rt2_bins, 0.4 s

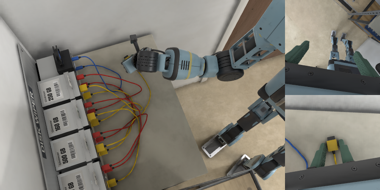R 284 -613 16, -4 -58 -81, -100 7 0, 32. L 292 199 385, 0 0 -100, 0 -100 0, 110. Camera 599 -167 1030, -23 -27 -93, -75 66 0

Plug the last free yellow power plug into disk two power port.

0 128 128 128 128 128 128 255 128 128 128 128 128 128 0
